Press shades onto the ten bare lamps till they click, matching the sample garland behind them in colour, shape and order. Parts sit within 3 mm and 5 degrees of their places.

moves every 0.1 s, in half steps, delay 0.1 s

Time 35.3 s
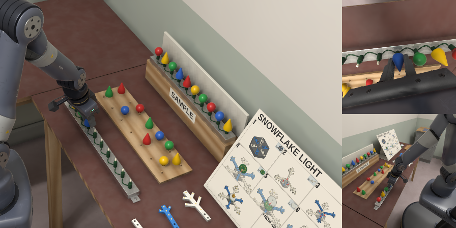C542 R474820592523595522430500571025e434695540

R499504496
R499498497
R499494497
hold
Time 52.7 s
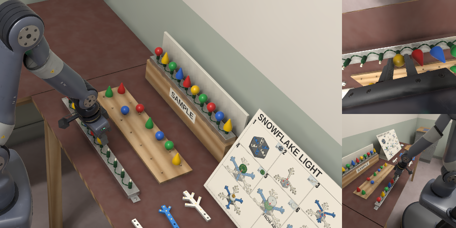C542 R485818571525594521434500575028e437692529

R501504498
R501498498
R501494498
hold
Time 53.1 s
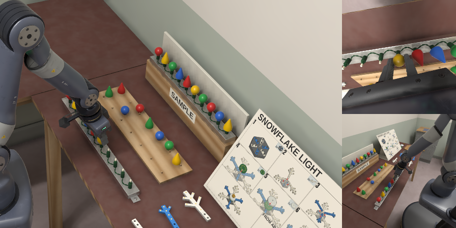C542 R485818571524595520434501575028e437692529

hold
R501494498500500500510
R501494498500500500508
hold
hold
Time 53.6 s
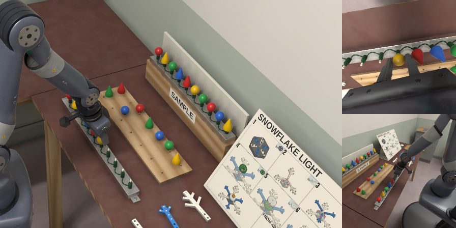C542 R485817571524595520434501575036e437692528

R501496498
R504478499
R516458501502502501500
R543452504503506499500
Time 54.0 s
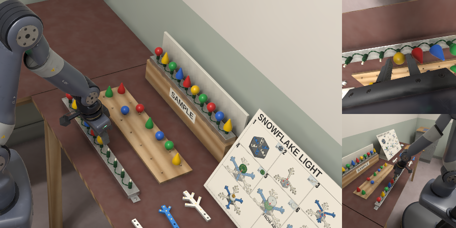C542 R486814571524595520434501575036e434691526

R572462505501508498500
R589476506500510500500
R594488508500512500500
R594496508501512498500
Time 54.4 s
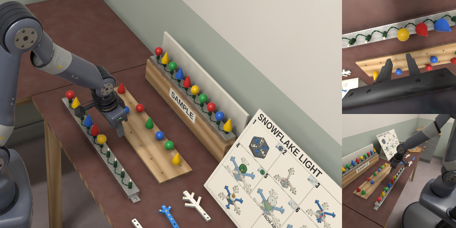C542 R502807573525595519439500579036e441693527

R594500508501512498500
R594504508501512498500
R594508508501512498500
R588512508501512498500
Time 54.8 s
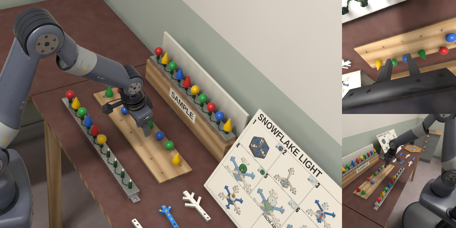C542 R523807575527595517447500585036e453699532

R578514507503510499500
R559514505
R539514502501502498500
R519508500
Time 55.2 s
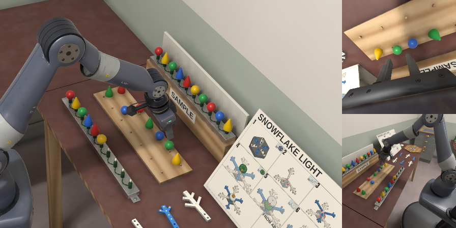C542 R538810577528595516451500587036e463706534

hold
hold
R496498499500502500500
hold
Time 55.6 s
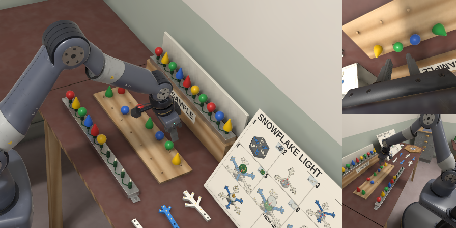C542 R540811577529594516452500588036e463706535

R498498499500500500500
hold
hold
R499498497
hold
hold
R498498499
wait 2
R496516499
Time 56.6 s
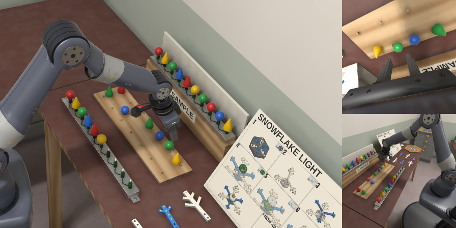C542 R539811577529594516452500588036e463706535

R496536501500498500500
R497544501
R498542499
R499532497
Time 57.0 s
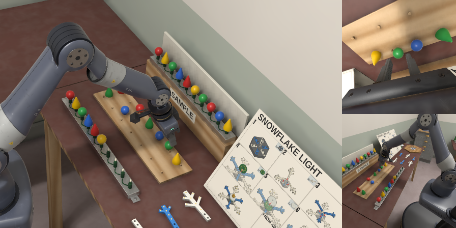C542 R539820577529594516451500587036e466710537

R499522497
R499510497
hold
hold
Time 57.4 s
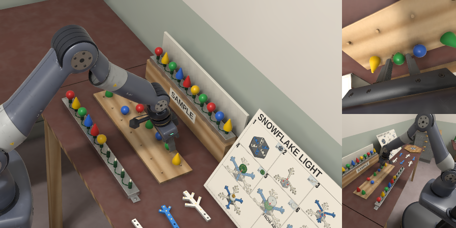C542 R539823577529594516452500587036e468711538

R498498499500500500464
hold
hold
hold
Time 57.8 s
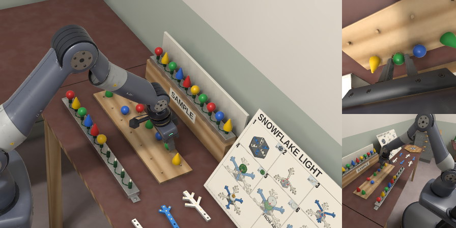C542 R539823577529595516452500587029e468711538

R497494497
R487480494
R470464488
R441460480500498500500
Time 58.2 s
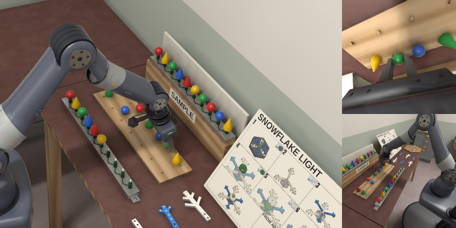C542 R536819576529594516452500587028e464708536

R416464472500496500500
R405468468500494500500
R401472467500494500500
R403478468499494502500
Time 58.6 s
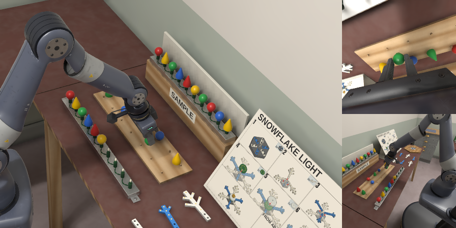C542 R517812570529594517448500586028e450697530

R403480468499494502500
R407482469499494502500
R416486472500496500500
R436494477500496500500
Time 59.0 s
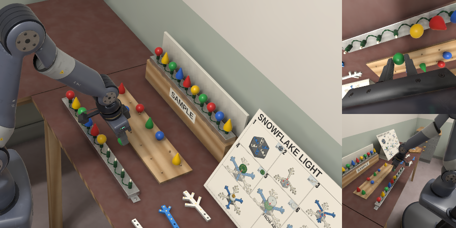C542 R497809564528594518445501584028e435690522

R457500484
R477502492
hold
R501500498
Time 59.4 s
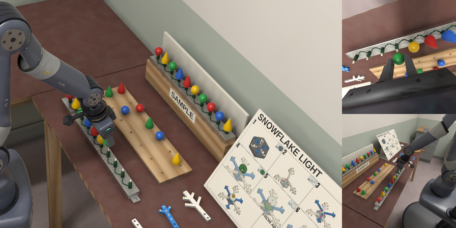C542 R491809562527594518444500583028e431689520

hold
hold
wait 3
R502500501
hold
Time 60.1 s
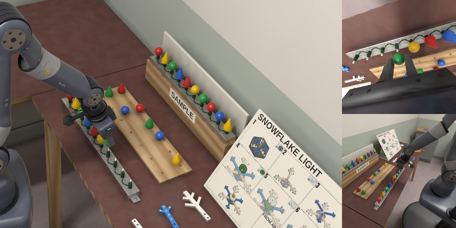C542 R491809562527594518444500583028e432689521

hold
R499498497
R499504497
R499514496
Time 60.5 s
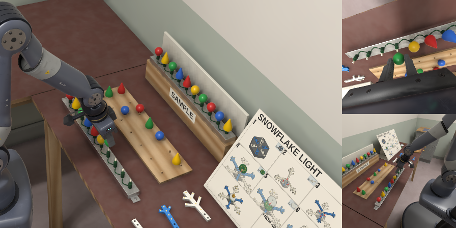C542 R491810562527594518444500583028e432689521

R499520496
R499522496
R499524497
R498524499
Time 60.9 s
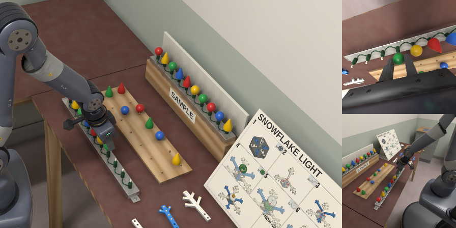C542 R492814561527594518444500583028e436690523

R498524499
R499522497
R497524495
R497528497
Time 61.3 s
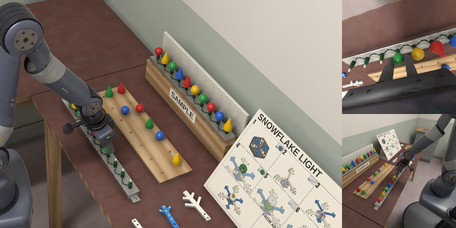C542 R492817561529594519444500583028e438691524

R497530497
hold
hold
R497518497
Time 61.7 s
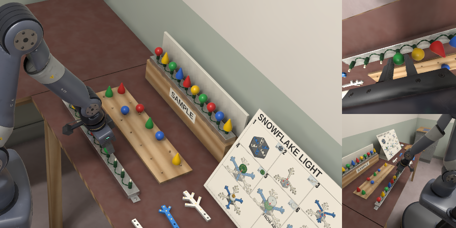C542 R492817561530594519444500583028e438691525

R499506497
R499500497
R499496497
R499494497
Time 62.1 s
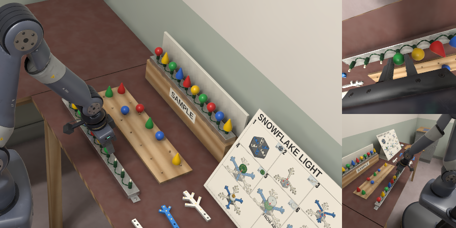C542 R492817561528594518444500583028e437691524

hold
hold
R499494497500500500510
R499494497500500500508
hold
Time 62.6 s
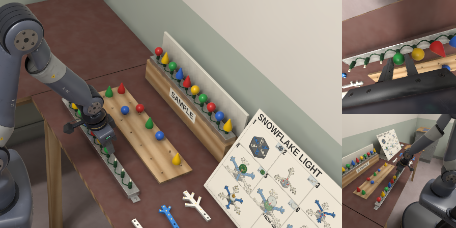C542 R491816561527595518444500583038e437691524

hold
R503490505
R507470517500498500500
R516462541500496500500
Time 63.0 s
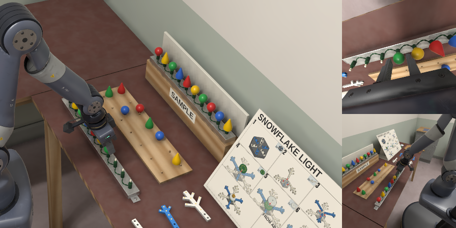C542 R492815562527595518444500583036e435690523

R527472570500492500500
R536484590500490500500
R536490596500488500500
R536494596502486501500
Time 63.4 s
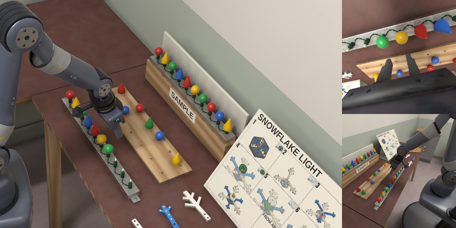C542 R498809578526595519439501579036e439693530

R537498597503486499500
R537502597503486499500
R536504596500486500500
R535504592500488500500
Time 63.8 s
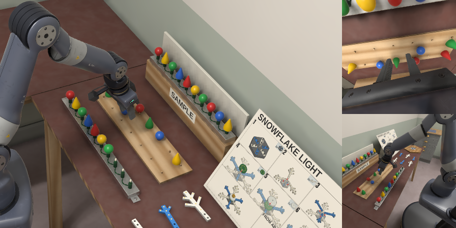C542 R506809599524594522431500573036e447700542

R532506587503490499500
R525508570503492499500
R519510551
R511508529503498499500
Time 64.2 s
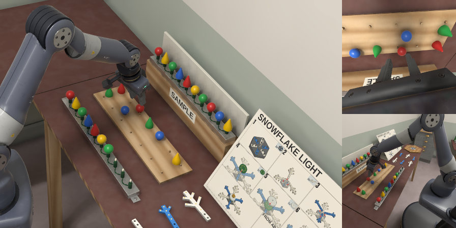C542 R512810617523594524426501568036e453708552

hold
R500498500500498500500
hold
hold
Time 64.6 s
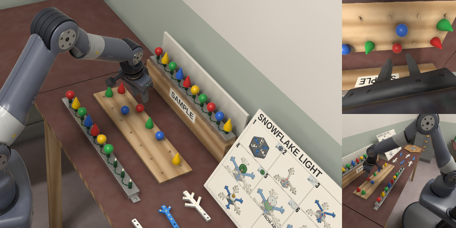C542 R513811620522594524425501567036e454709553

R499518496
R499536496503502499500
R501542496
R499538497
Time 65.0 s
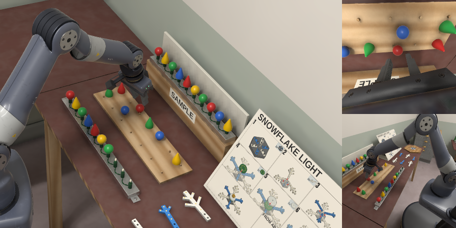C542 R513815619523594525426500567036e455711554

R499530497
R499520497
R499508497
R499502497
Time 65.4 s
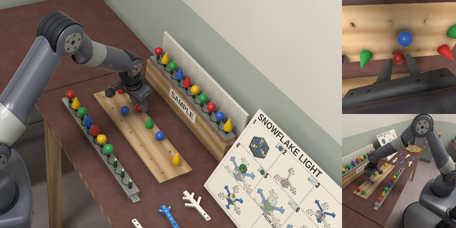C542 R513822619523594525426500567036e457714556

hold
hold
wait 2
R499496497
hold
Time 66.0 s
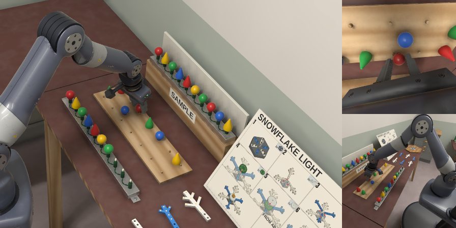C542 R513823619523594525426500567036e457714556

R499496497
hold
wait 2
R499498497500500500464
hold
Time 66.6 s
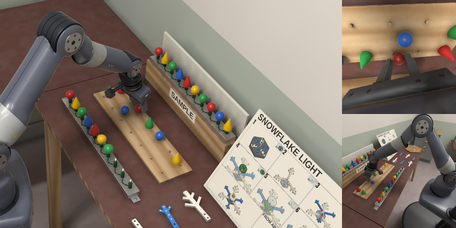C542 R513823619523594525426500567033e457714556

hold
hold
R499490491
R494474479
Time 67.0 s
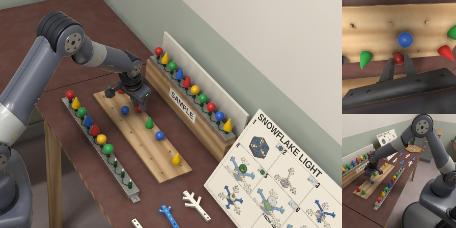C542 R513822619523594525426500567027e456713556

R490464454500504500500
R482468427500508500500
R480474409500512500500
R478478402500514500500
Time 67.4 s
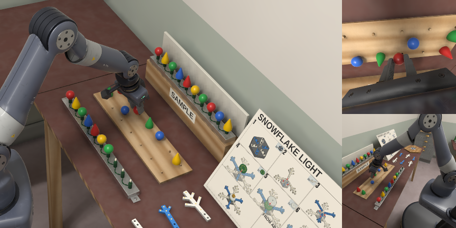C542 R511816608524594524429500570026e453707549

R478480402499516502500
R478482402499518502500
R478482402500518500500
R477484404498518499500
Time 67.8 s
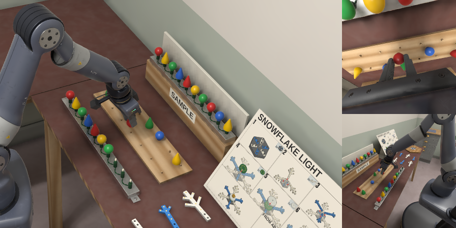C542 R506812587526594521438500578026e447698537

R477486404498518499500
R478488402500516500500
R478488406500514500500
R479490411497514501500
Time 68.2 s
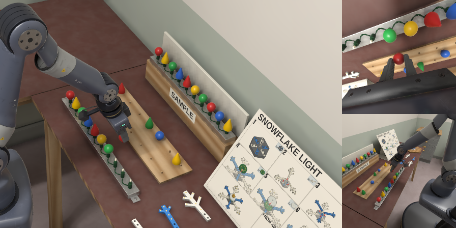C542 R501809563529594518449500586026e437691523

R482496427497510501500
R489500446500506500500
R494502468500504500500
R496500486
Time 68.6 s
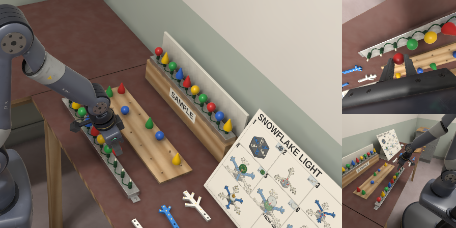C542 R498809551530594516454500589026e433689518

hold
hold
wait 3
R500502500
hold
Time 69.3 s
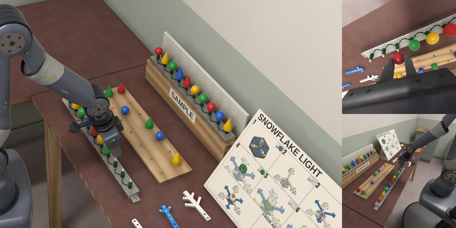C542 R498809551530594515454500589026e433689518

hold
hold
R501508498
R500518500
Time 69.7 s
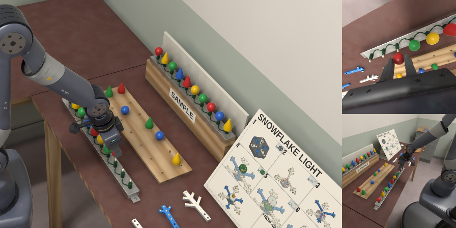C542 R498810551530594515454500589026e434689518

R500524500
R501522498
R501522498
R499526497
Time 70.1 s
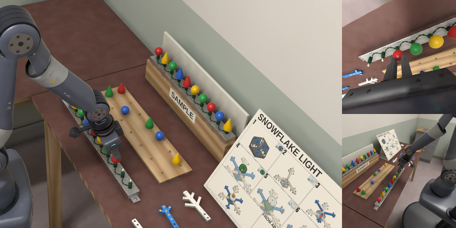C542 R498813551530594516454500589004e437690520

R500538500
R501546498
R504502501499500502500
R504502501499500502500
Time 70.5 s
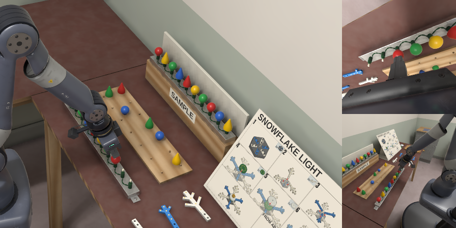C542 R498813551531594516454500589000e436690520

hold
hold
hold
R499498497499500502536
R499494497497500501500
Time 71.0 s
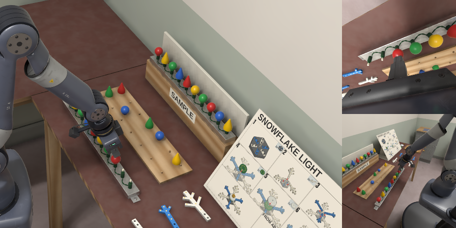C542 R498813551531594516454500589000e436690519

R499492497497500501500
hold
hold
R501502498
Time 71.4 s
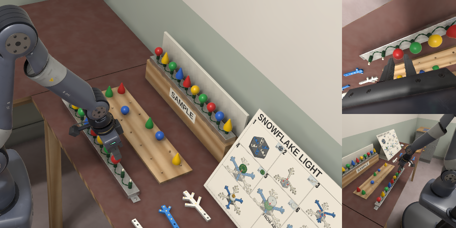C542 R498812551530594515454501589034e436690519

R501512498
R500522500
R500524500
R499520497
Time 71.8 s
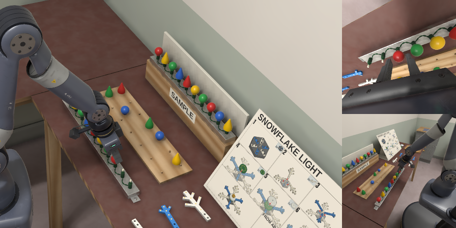C542 R498816551530594515454501589036e439691521

R499510497
hold
hold
R500500500500500500464
hold
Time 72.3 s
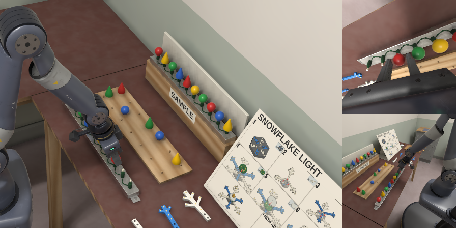C542 R498817551530594515454501589036e440691522

hold
hold
R501504498
R499510497
